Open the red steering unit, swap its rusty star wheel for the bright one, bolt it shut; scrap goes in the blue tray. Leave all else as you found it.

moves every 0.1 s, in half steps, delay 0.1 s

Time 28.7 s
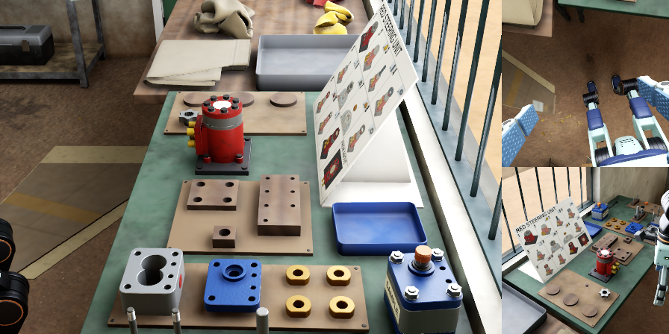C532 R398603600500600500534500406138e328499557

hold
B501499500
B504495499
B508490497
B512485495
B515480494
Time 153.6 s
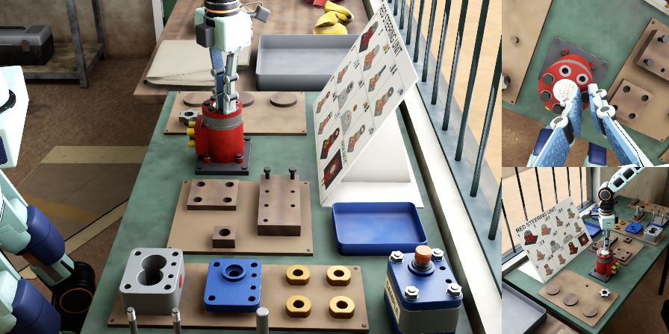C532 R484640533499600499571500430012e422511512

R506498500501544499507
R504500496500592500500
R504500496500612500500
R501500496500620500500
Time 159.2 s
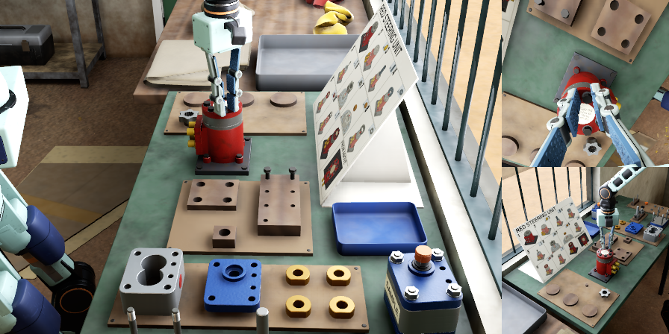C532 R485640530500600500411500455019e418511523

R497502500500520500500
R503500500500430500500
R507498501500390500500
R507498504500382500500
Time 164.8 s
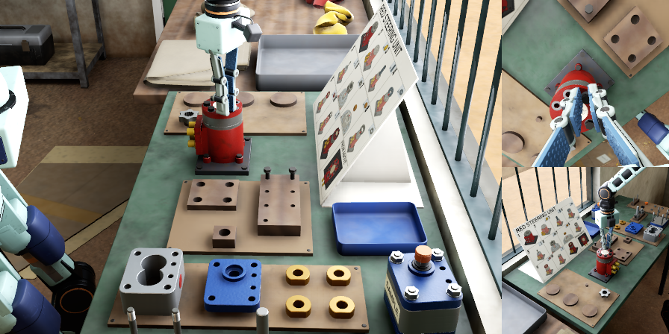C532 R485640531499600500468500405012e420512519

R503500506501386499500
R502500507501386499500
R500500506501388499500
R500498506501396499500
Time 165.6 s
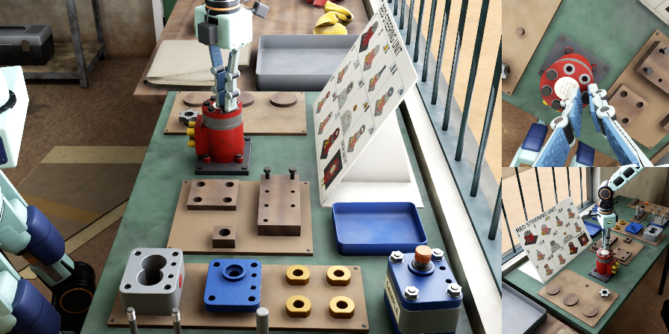C532 R485638533499600500574500433012e421511511

hold
hold
R501484501
R501466501
R500454500
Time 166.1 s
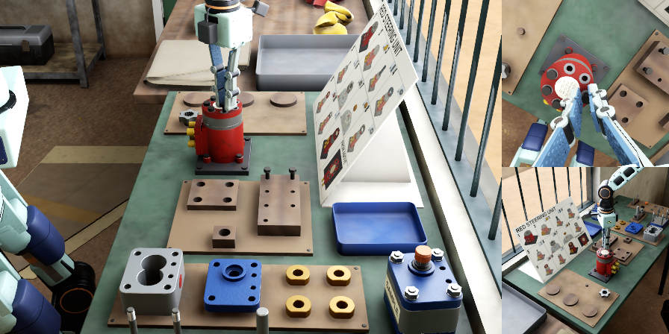C532 R485635533500600500574500433012e419510511

R499450499
R503454494
R507460487
R516476471
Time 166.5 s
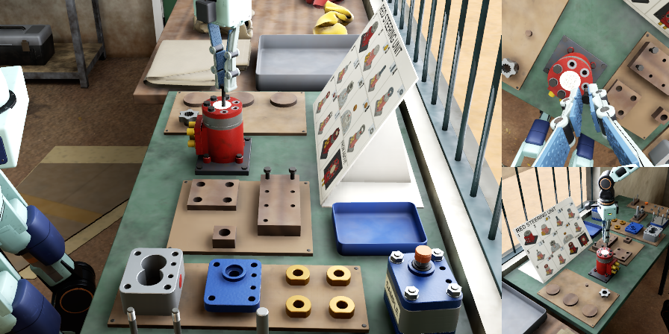C532 R485626532500600500574500433012e415507509

R527492454
R537514441
R540536431
R547552421
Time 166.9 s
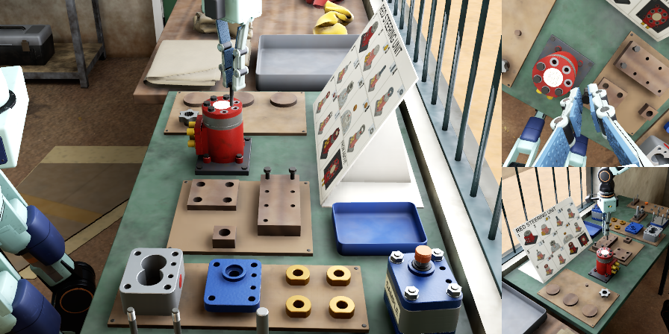C532 R492626522499600500574501433012e420510505

R550560415
R547558421
R542552429
R531542447
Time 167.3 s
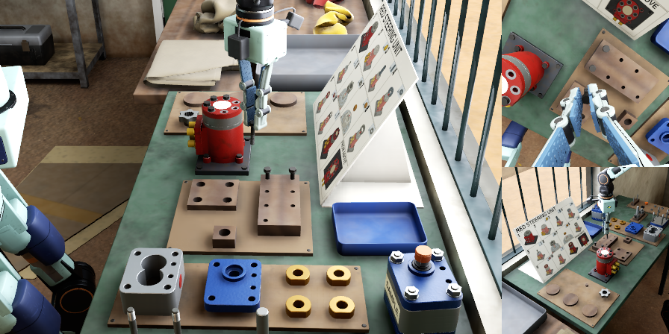C532 R502639504499600500574501433012e432518499

R522534463
R512528481
R504526493
R501514499
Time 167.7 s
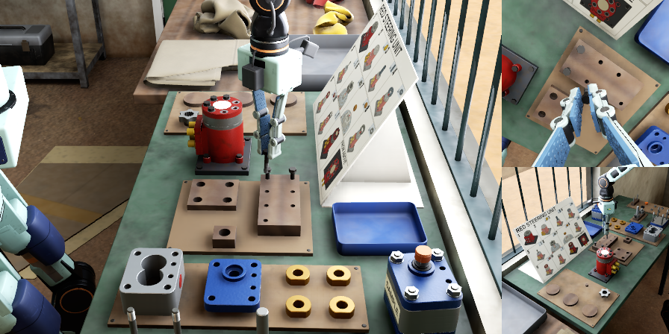C532 R506646497499600500574501433012e436522497

R500506500
hold
hold
R499512501
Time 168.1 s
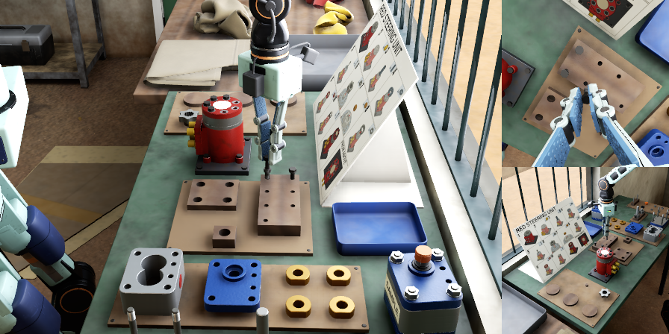C532 R506648497500600500574500433012e437522497

R500526503
R501534501
R501530501
R500524500
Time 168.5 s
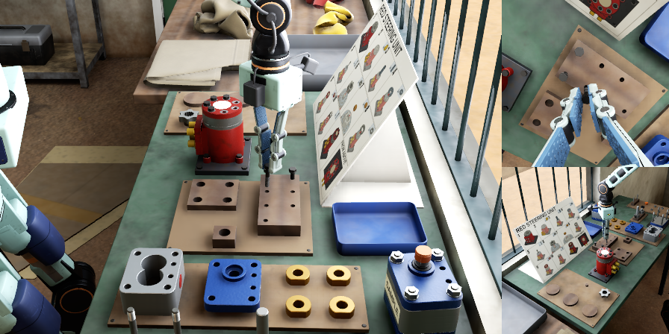C532 R506654497499600500574500433012e440525497

R500520500
R500512500
hold
R500500500
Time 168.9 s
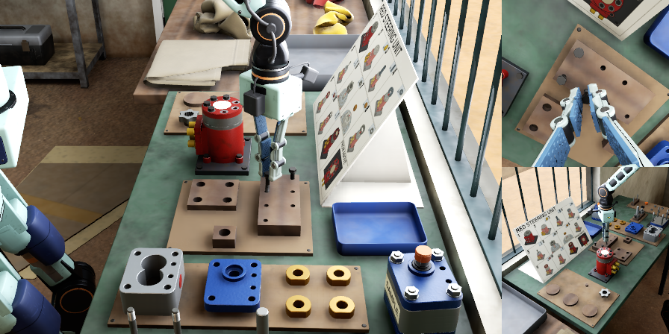C532 R506657497500600500574500433012e441527497

hold
R500502500
R500510500
R500520500
R500522500
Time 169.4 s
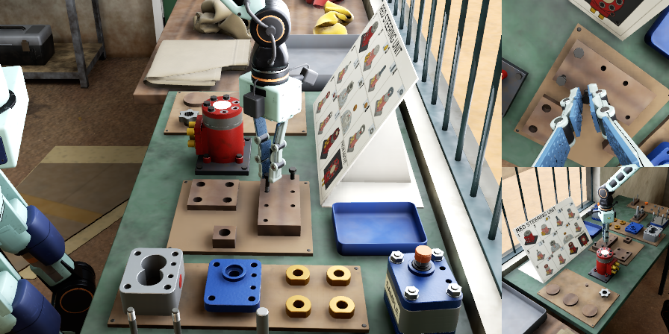C532 R506659497499600500574500433012e442528497

R500518500
R501510501
R501504501
hold
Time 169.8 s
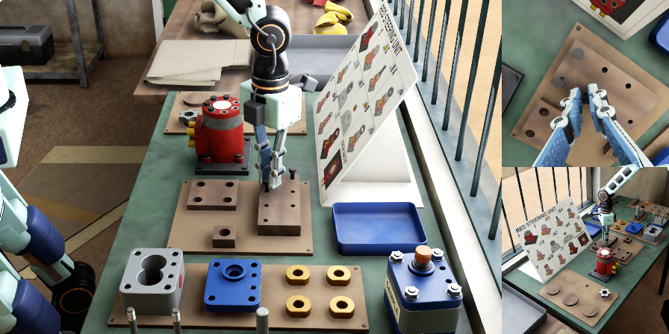C532 R506661497499600500574500433012e443529497

R501502501501500499500
hold
R501502501501500499510
R501502501500500500509
hold
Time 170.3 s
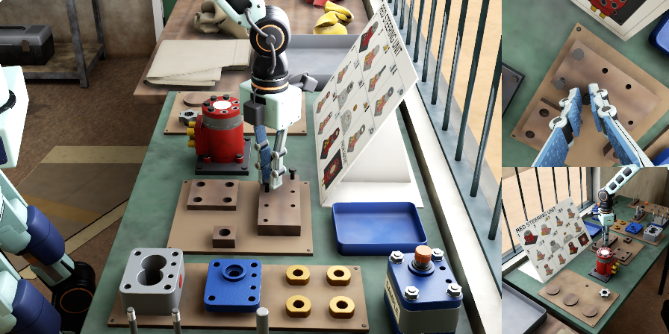C532 R506661498500600500574500433021e443529497

hold
R499498499
R500484500500502500500
R497468503500510500500
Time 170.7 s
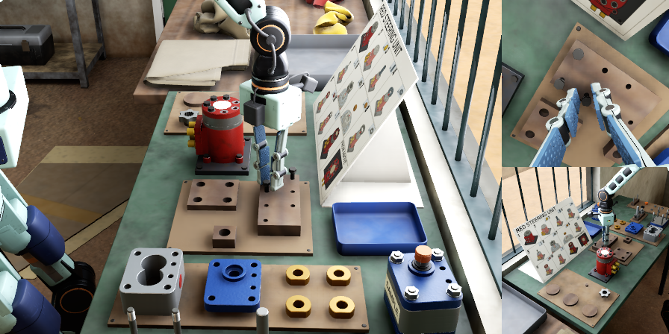C532 R506660497500600500574500432021e442528497

R485460516500532500500
R474458530500558500500
R464456543500582500500
R459456549500598500500
